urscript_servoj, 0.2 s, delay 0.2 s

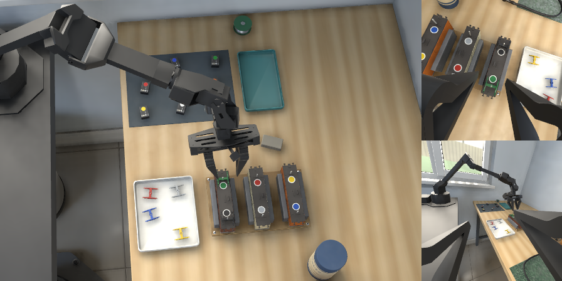R joints 58 -21 153 167 36 -13, 231 -141 257, 40 91 -12, 86 -33 38, 66. L joints 23 44 58 27 65 108, 573 157 110, 7 -47 -88, -100 -7 -4, 41. Camera 437 -325 1439, 8 39 -92, 99 -11 4
servoj([1.0201, -0.3727, 2.6738, 2.9161, 0.6246, -0.2272]) # right
rq_move(0) # right
servoj([0.4094, 0.7722, 1.0128, 0.4662, 1.1273, 1.8891]) # left
rq_move(96) # left

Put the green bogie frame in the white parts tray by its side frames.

servoj([0.4074, 0.7722, 1.0405, 0.4655, 1.1150, 1.8643]) # left
